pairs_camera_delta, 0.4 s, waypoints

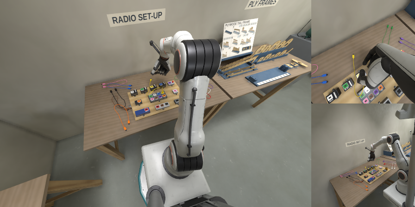R -12 -243 878, -53 62 59, 51 -32 80, 8, tips 24 46 155, 25 88 156, 9 62 105, -14 57 94, -31 56 85. Base. Camera 715, 0 -58 -81

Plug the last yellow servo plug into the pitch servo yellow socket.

position x=-14 y=-17 z=+18 rotation rx=-6.8 ry=+21.0 rz=+11.6 grip=+1 thumb thumb_x=+1 thumb_y=-1 thumb_z=+0 index index_x=+0 index_y=+0 index_z=+0 middle middle_x=+0 middle_y=+0 middle_z=+0 little little_x=+1 little_y=+0 little_z=-1
